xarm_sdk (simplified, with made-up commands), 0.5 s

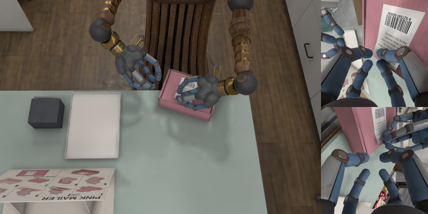R 467 -159 989, 41 67 -61, 83 -1 55, 39, tips 0 -30 179, 29 0 179, 0 29 179, -29 0 179. L 513 -32 950, -15 -73 -67, -59 61 -53, 20, tips 0 20 179, 19 0 179, 0 -19 179, -20 0 179. Base. Camera 1035 -171 2040, -40 4 -92, 2 100 4
right.set_servo_cartesian([467.3, -159.4, 989.3, 138.0, -34.2, 116.3])
right.set_gripper_position(172)
right.move_thumb(0.0, -29.6, 178.9)
right.move_index(29.3, -0.2, 178.8)
right.move_middle(-0.4, 29.5, 179.2)
right.move_ring(-29.4, -0.1, 179.4)
left.set_servo_cartesian([513.1, -32.1, 949.8, -141.6, -31.6, -158.2])
left.set_gripper_position(88)
left.move_thumb(0.0, 20.2, 179.5)
left.move_index(19.5, 0.0, 178.6)
left.move_middle(0.1, -19.5, 178.8)
left.move_ring(-19.6, 0.3, 178.6)
base.move(0.0, 0.0, 0.0)

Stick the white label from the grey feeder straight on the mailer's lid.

right.set_servo_cartesian([468.3, -159.6, 988.7, 138.1, -34.3, 116.2])
right.set_gripper_position(171)
right.move_thumb(0.0, -28.9, 179.0)
right.move_index(29.2, -0.2, 179.6)
right.move_middle(-0.3, 29.2, 179.4)
right.move_ring(-30.0, -0.3, 179.3)
left.set_servo_cartesian([513.3, -32.4, 940.6, -141.6, -31.8, -158.2])
left.set_gripper_position(91)
left.move_thumb(0.0, 20.8, 178.8)
left.move_index(19.4, -0.1, 178.5)
left.move_middle(0.1, -19.4, 178.7)
left.move_ring(-19.8, 1.3, 178.8)
base.move(-0.1, 0.0, 0.0)
